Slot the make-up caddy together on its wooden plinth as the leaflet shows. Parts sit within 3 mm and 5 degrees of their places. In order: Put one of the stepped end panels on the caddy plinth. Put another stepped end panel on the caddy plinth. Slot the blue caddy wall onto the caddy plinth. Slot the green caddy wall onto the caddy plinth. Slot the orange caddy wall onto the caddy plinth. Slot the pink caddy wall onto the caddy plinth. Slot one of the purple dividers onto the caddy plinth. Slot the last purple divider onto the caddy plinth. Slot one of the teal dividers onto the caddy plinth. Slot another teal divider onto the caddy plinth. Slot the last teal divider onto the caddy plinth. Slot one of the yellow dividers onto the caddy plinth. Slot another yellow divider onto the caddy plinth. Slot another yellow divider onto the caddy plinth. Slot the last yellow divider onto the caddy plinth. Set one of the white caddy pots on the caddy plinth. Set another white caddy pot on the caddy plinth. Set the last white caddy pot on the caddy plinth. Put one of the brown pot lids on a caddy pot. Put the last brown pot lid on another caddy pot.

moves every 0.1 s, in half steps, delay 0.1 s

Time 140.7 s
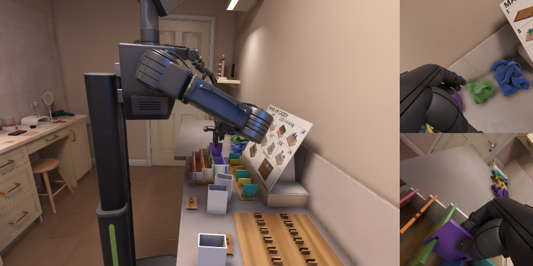C518 R529592488501599511497489599000t512534604i520545605m505546605r491536547l481535542e545536388 L516520555500600500403500476081t513510603i518411604m503411605r489410602l476412586e418472549

R501514497
R499514498
R499516498
R499516498
R498516496
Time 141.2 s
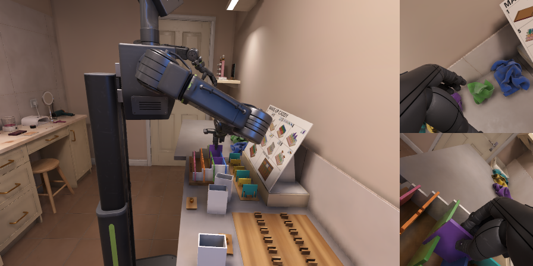C518 R529595488501599511497489599000t512534604i520545605m505546605r491536547l481535542e544537389 L516520555500600500403500476081t513510603i518411604m503411605r489410602l476412586e418473549

R498514496
R498514496
R499514498
R499516498
R498516496
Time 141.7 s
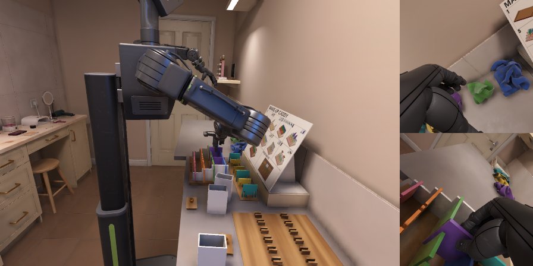C518 R529598488501599511497489599000t512534604i520545605m505546605r491536547l481535542e543538389 L516520555500600500403500476081t513510603i518411604m503411605r489410602l476412586e418473549

R498514496
R499514498
R499514498
R499516498
R498514496
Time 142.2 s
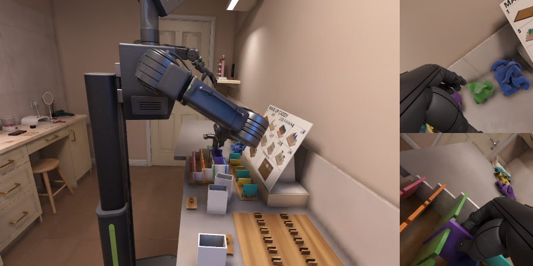C518 R529601488501599511497489599000t512534604i520545605m505546605r491536547l481535542e543540389 L516520555500600500403500476081t513510603i518411604m503411605r489410602l476412586e418473549

R499514498
hold
hold
hold
hold
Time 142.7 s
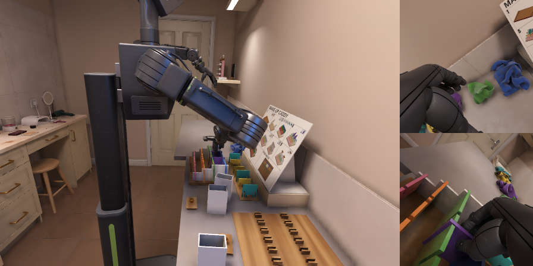C518 R529603488501599511497489599000t512534604i520545605m505546605r491536547l481535542e542541389 L516520555500600500403500476081t513510603i518411604m503411605r489410602l476412586e418473549

R499500498t502520491i498489495m500489494
Rt500505499i499497499m500497499
Rt500499500i500501500m499501500
R496500497t500499500i500502500
Rt500499500i500502500m500502500
R498496496t500498500i500502500m500502500
